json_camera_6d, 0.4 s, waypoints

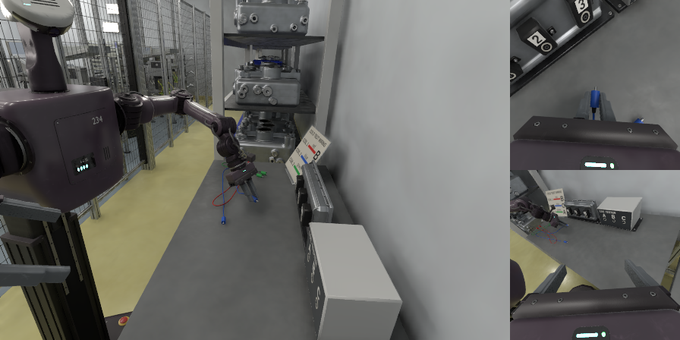R -290 103 390, 58 30 76, 56 53 -64, 110. L -7 101 1019, 43 89 16, -68 44 -59, 16. Base. Camera 1433, 3 -92 -40
{"right": {"position": [-0.290, 0.103, 0.390], "rotation": [0.595, -0.792, -0.137, 0.558, 0.530, -0.639], "gripper": 0.110}, "left": {"position": [-0.007, 0.101, 1.019], "rotation": [0.592, -0.141, -0.793, -0.681, 0.437, -0.587], "gripper": 0.016}, "base": [0.000, 0.000, 0.000]}

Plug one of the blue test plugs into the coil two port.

{"right": {"position": [-0.290, 0.102, 0.390], "rotation": [0.596, -0.791, -0.136, 0.558, 0.530, -0.639], "gripper": 0.110}, "left": {"position": [0.046, 0.082, 1.028], "rotation": [0.798, -0.357, -0.486, -0.323, 0.427, -0.845], "gripper": 0.000}, "base": [0.000, 0.000, 0.000]}
